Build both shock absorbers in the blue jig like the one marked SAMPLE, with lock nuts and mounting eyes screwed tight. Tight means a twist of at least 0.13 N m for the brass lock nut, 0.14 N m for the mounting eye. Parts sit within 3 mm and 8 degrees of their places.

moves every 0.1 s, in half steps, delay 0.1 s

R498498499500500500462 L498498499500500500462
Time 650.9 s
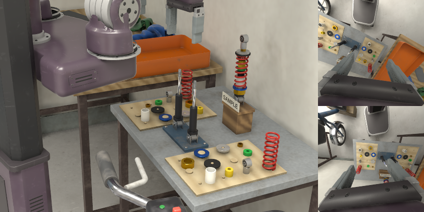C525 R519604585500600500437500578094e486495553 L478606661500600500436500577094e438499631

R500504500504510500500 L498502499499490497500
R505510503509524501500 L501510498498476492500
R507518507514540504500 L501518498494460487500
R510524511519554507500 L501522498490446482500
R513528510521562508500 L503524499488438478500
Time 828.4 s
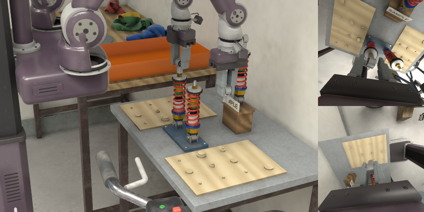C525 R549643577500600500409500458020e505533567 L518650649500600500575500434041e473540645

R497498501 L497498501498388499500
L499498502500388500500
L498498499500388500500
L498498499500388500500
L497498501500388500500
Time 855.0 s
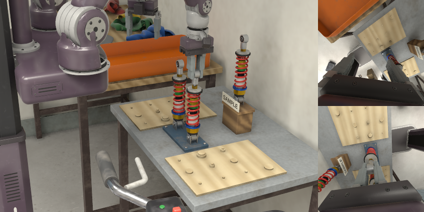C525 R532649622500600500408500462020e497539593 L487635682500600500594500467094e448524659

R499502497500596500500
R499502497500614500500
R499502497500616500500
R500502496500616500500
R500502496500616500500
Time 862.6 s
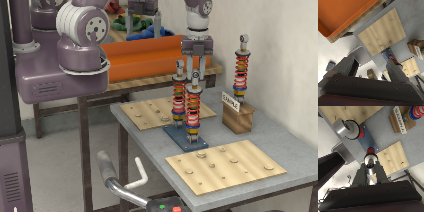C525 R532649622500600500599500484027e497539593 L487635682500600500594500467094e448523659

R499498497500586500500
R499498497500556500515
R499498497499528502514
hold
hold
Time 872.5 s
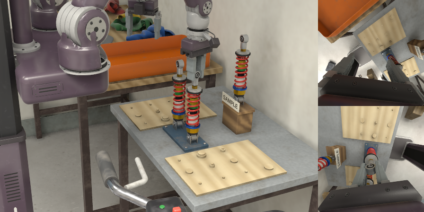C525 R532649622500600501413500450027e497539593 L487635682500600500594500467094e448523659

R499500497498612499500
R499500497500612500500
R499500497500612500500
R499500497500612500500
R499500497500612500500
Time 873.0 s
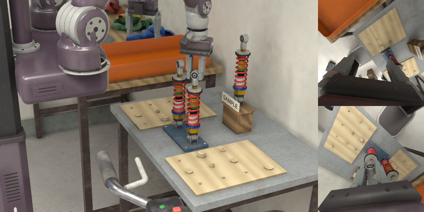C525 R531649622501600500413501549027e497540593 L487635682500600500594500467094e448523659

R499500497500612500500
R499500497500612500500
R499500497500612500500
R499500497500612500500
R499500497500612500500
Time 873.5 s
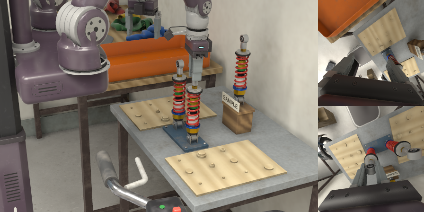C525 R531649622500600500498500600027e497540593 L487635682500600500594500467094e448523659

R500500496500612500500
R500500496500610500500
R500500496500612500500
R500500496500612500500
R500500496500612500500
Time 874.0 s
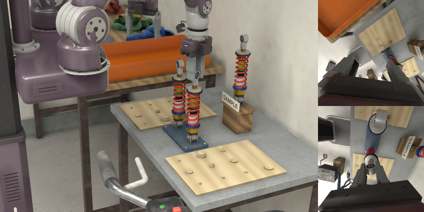C525 R531649623500600500585500552027e497540593 L487635682500600500594500467094e448523659

R500500496499610502500
R500500496499612502500
R498498495498608499500
R498498495498584499500
R498498495500554500515
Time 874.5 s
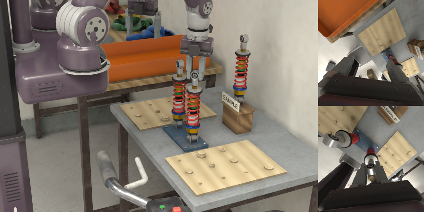C525 R532650623500600500590500456027e497540593 L487635682500600500594500467094e448523659

R498498495500526500514
hold
R498498499498500499500
hold
R500498500500500500500
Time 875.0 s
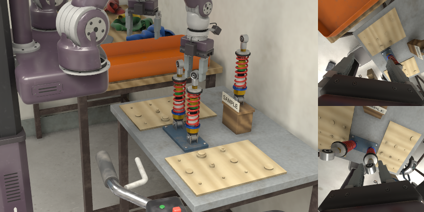C525 R531650622500600500581500441041e497540593 L487635682500600500594500467094e448523659

hold
hold
hold
R498500499500454500500
R498500499500408500500
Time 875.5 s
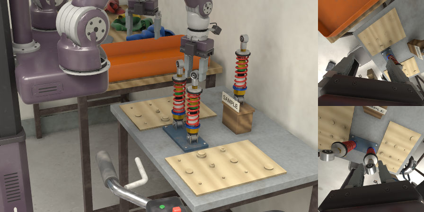C525 R532650622500600500587500452041e497540593 L487635682500600500594500467094e448523659

R499498497500388500500
R499498497502390501500
R499498497502388501500
R498500499500388500500
R498498499500388500500
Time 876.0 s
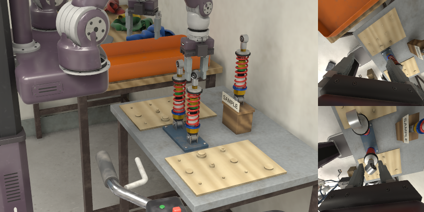C525 R532650622500600499581501559041e497540593 L487635682500600500594500467094e448523659

R498498499502390501500
R499498497502388501500
R499500497500388500500
R499500497500390500500
R498498499500388500500
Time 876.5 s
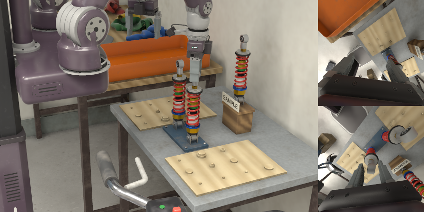C525 R532650622500600499490501599041e497540593 L487635682500600500594500467094e448523659

R498498499502388501500
R499498497502390501500
R499500497500388500500
R499500497501390498500
R496498498500388500500
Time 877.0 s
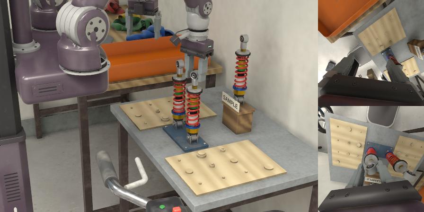C525 R532650622500600500414500552041e497540593 L487635682500600500594500467094e448523659

R496498498500388500500
R498498499500390500500
R499498497500388500500
R499498497502388501500
R499500497502394501500
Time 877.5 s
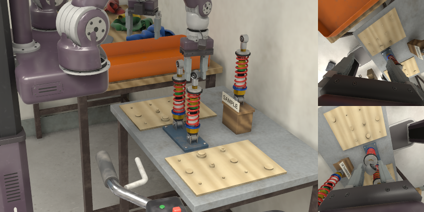C525 R532650622500600500412500453041e497540593 L487635682500600500594500467094e448523659

R498500499501416498500
R498498499501444498460
R498498499500472500500
hold
hold
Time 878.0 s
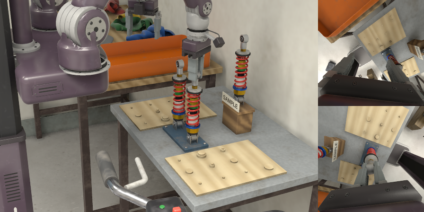C525 R532650622500600500442500419020e497540593 L487635682500600500594500467094e448523659

hold
hold
R499498497500546500500
R499498497500592500500
R499498497500610500500
R499498497500612500500
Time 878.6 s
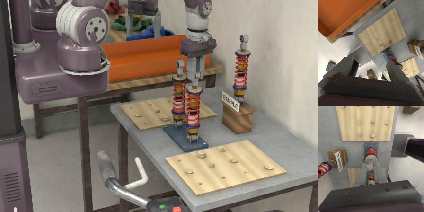C525 R532650622500600500408501460020e497540593 L487635682500600500594500467094e448523659

R499498497500612500500
R499498497500612500500
R499498497499610502500
R499498497499610502500
R499498497500612500500
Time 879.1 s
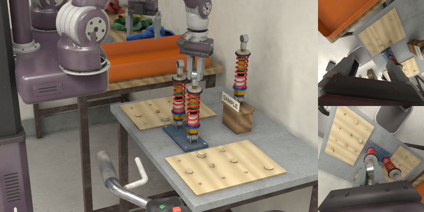C525 R532650622500600500425500567020e497540593 L487635682500600500594500467094e448523659

R499498497500612500500
R499498497500612500500
R499498497500610500500
R499498497498610499500
R499498497498610499500
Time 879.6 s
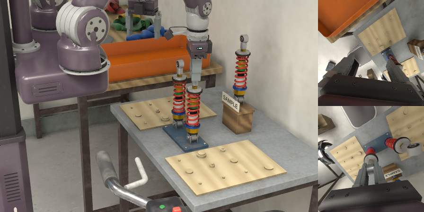C525 R532650622500600500519500598020e497540593 L487635682500600500594500467094e448523659

R499498497500610500500
R499498497500612500500
R499498497500612500500
R499498497500612500500
R499498497500610500500
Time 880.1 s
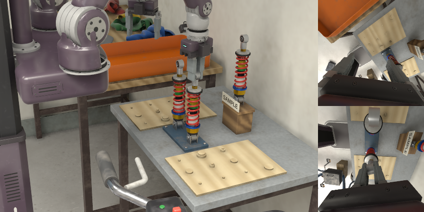C525 R532650622500600500590500544020e497540593 L487635682500600500594500467094e448523659

R499498497500612500500
R499498497499612502500
R499498497499606502500
R499498497500582500500
R499498497500556500521
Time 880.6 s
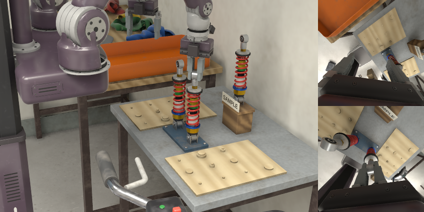C525 R532650622500600500588500452020e498540593 L487635682500600500594500467094e448523659

R499498497500528500500
hold
hold
hold
hold
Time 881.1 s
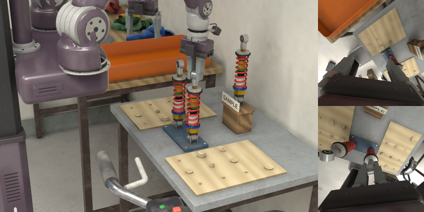C525 R532650622500600501581501441028e498540593 L487635682500600500594500467094e448523659

hold
hold
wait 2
R497498497500454500500
R497498497500406500500
R499500497500386500500
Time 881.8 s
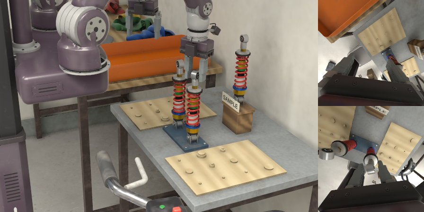C525 R531650622500600500596500471041e497540593 L487635682500600500594500467094e448523659

R498500499500384500500
R498498499500384500500
R498498499502384501500
R499498497502386501500
R499498497502386501500
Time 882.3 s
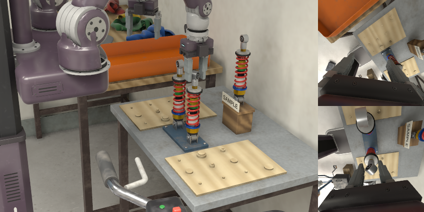C525 R531650622500600500578501562041e497540593 L487635682500600500594500467094e448523659

R499498497500386500500
R498498499500384500500
R498498499500384500500
R498498499502386501500
R499500497502384501500
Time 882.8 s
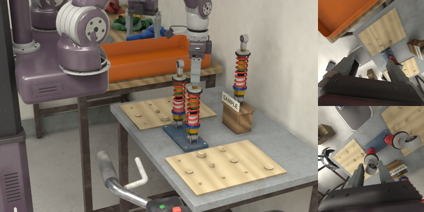C525 R531650622500600500473500596041e497540593 L487635682500600500594500467094e448523659

R499500497500390500500
R499498497500416500500
R498498499500446500460
R498498499501472498500
hold
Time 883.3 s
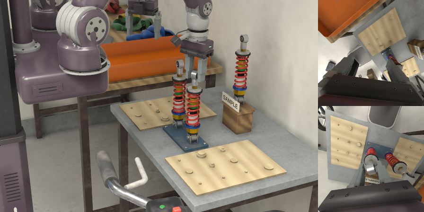C525 R531650622500600500419500559020e497540593 L487635682500600500594500467094e448523659

R499498497500500500500
hold
hold
R499498497500544500500
R499498497500590500500
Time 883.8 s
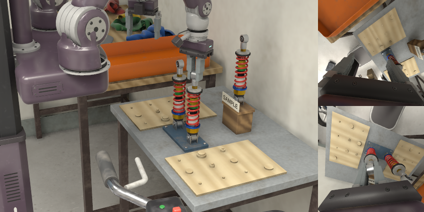C525 R531650622500600500427500568020e497540593 L487635682500600500594500467094e448523659

R499498497500608500500
R499498497500608500500
R499498497500608500500
R499498497500610500500
R499498497500608500500
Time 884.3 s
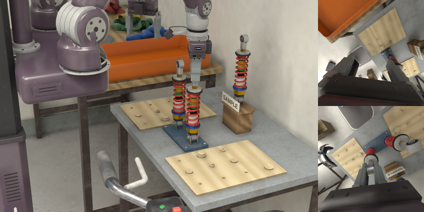C525 R531650622500600500518500598020e497540593 L487635682500600500594500467094e448523659

R500498496499608502500
R500498496499608502500
R500498496498604499500
R500498496498582499500
R500498496498554499500
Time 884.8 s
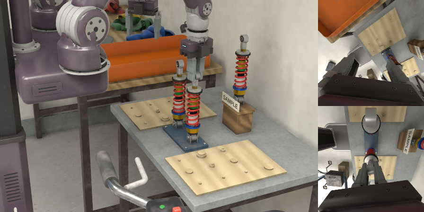C525 R531650623500600500589500546020e497540593 L487635682500600500594500467094e448523659

R500498496498528499500
hold
hold
R500498496500502500521
hold
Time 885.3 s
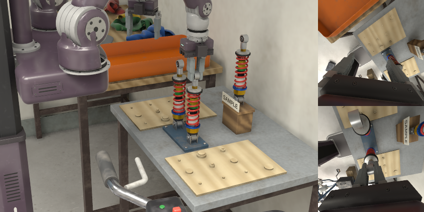C525 R532650623500600500594500534024e497540593 L487635682500600500594500467094e448523659

hold
hold
hold
hold
hold
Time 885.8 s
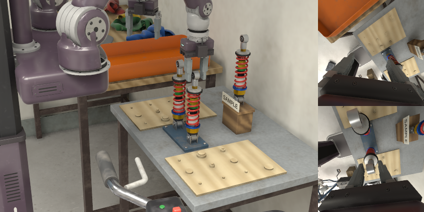C525 R532650622500600500594500534041e498540593 L487635682500600500594500467094e448523659

R499492478500500500540
R503484455500500500540
R506474434500500500539
R508470420
R508466409
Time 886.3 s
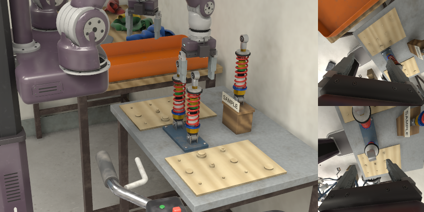C525 R533645607500600501594500534094e497534585 L487635682500600500594500467094e448523659

R509466407
R510466406
R509466407
R507466411
R507468417
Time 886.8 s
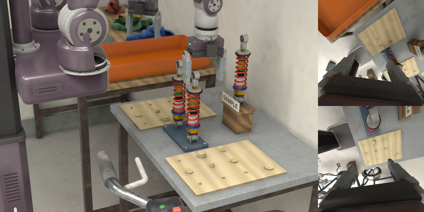C525 R535637586500600501594500534094e494526570 L487635682500600500594500467094e448524659

R506476434
R503484455
R499492478
R499496493
hold
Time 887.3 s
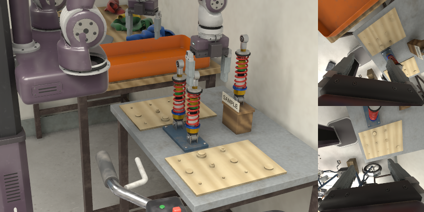C525 R536634576500600500594500534094e492524565 L487635682500600500594500467094e448524659

hold
hold
hold
hold
hold
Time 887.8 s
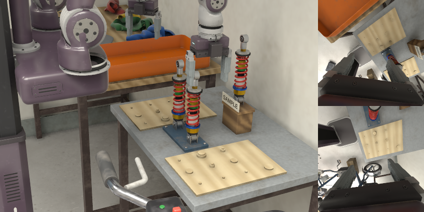C525 R536634576500600500594500534094e492524565 L487635682500600500594500467094e448524659

hold
hold
hold
hold
hold
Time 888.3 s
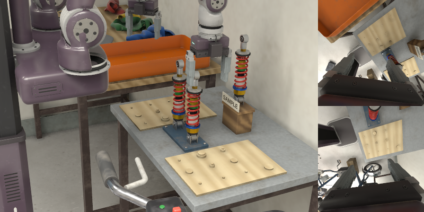C525 R536634576500600500594500534094e492524565 L487635682500600500594500467094e448524659

done
